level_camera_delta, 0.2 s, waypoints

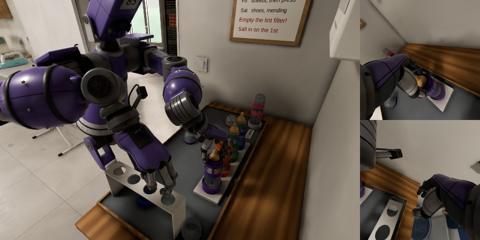R -59 335 288, 1 100 0, 74 0 -68, 42, tips 15 18 124, 24 75 125, 7 75 125, -10 40 66. L 99 428 460, -1 100 0, -89 0 -46, 47, tips 15 -15 124, 23 -78 126, 6 -77 126, -10 -40 67. Base. Camera 1477, -1 53 85, 100 2 0

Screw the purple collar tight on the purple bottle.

R500500500t500500500i500500500m500500500r500500500 L500500500500500500484t500490499i500505499m500505499r500500498 B500500500
